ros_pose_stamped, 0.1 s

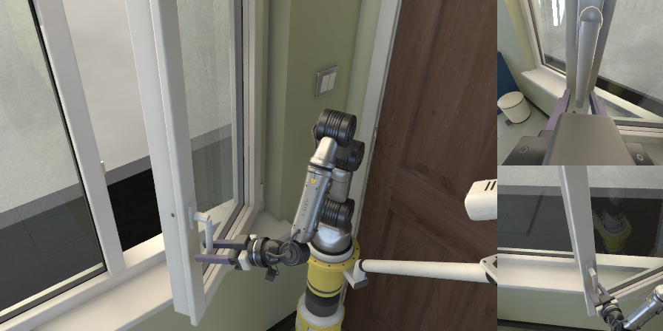R 393 51 1054, 71 -62 -34, -66 -75 0, 36. Camera 561 825 1908, -28 -75 -60, -94 35 0
pose: {position: {x: 0.3926, y: 0.0511, z: 1.0542}, orientation: {x: 0.766, y: -0.287, z: 0.539, w: 0.202}}
gripper: {position: 0.0360}

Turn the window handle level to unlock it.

pose: {position: {x: 0.3909, y: 0.0496, z: 1.0543}, orientation: {x: 0.768, y: -0.286, z: 0.535, w: 0.204}}
gripper: {position: 0.0032}
